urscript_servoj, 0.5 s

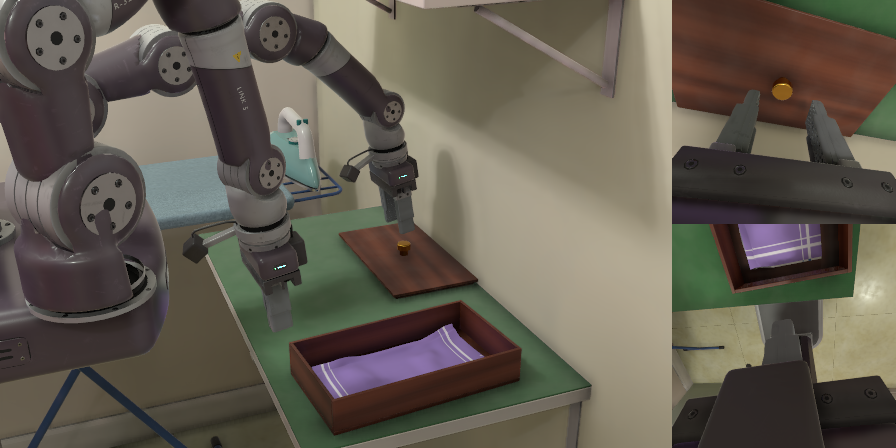R joints -29 -9 65 108 2 7 23, 290 -58 140, 12 7 -99, 7 -100 -6, 0. L joints 12 75 -6 64 1 37 -10, 623 312 85, 17 3 -99, -5 100 2, 49. Torso joints 816. Base. Camera 60 -976 672, 30 87 -39, 94 -33 -3
servoj([-0.5126, -0.1492, 1.1382, 1.8933, 0.0410, 0.1169, 0.4078]) # right
rq_move(255) # right
servoj([0.2176, 1.3141, -0.1131, 1.1160, 0.0107, 0.6530, -0.1805]) # left
rq_move(122) # left
set_torso([0.816])
set_base([0.000, 0.000, 0.0000])

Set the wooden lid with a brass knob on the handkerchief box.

rq_move(254) # right
servoj([0.2143, 1.3622, -0.1115, 1.0694, 0.0031, 0.6469, -0.0886]) # left
